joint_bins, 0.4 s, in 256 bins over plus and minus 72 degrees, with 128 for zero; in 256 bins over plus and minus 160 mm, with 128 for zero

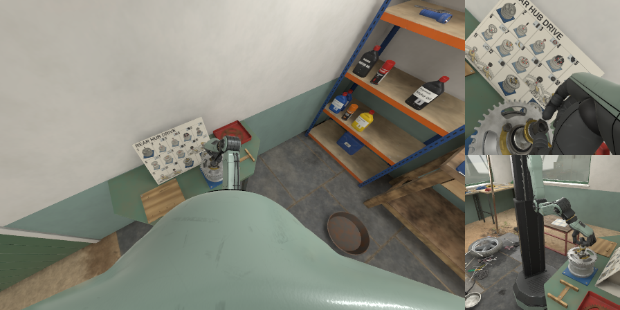R joints 3 7 104 25 -83 -40, 582 76 201, 0 0 -100, 76 65 0, 12, tips 22 34 129, 23 79 131, 8 52 89, -13 48 80. Torso joints 827. Base. Head -3 58. Camera 98 -4 992, 53 -3 -85, -5 -100 0

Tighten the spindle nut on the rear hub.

132 146 103 149 99 70 28 128 128 128 128 128 128 128 128 128 128 128 128 128 128 128 128 128 128
